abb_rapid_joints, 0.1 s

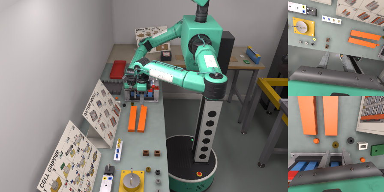R joints 60 15 -95 88 -119 78 -23, 507 15 82, 0 -1 -100, 98 19 0, 38. L joints 77 90 -79 125 89 -89 -145, 411 458 356, 0 0 -100, 1 -100 0, 41. Torso joints 864. Base. Camera 373 1484 1056, 2 -84 -55, -100 -3 1
T_ROB_R: MoveAbsJ [60.3,14.7,-94.5,88.2,-119.3,78.5,-23.3], vmax, fine, tool0;
T_ROB_R: g_MoveTo 37.6;
T_ROB_L: MoveAbsJ [77.2,89.8,-78.6,124.6,89.0,-88.6,-144.7], vmax, fine, tool0;
T_ROB_L: g_MoveTo 41.1;
Set_torso [864.4];
Set_base [0.0,0.0,0.0];

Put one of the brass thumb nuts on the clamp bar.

T_ROB_R: MoveAbsJ [59.5,14.4,-95.0,87.0,-119.9,77.5,-23.7], vmax, fine, tool0;
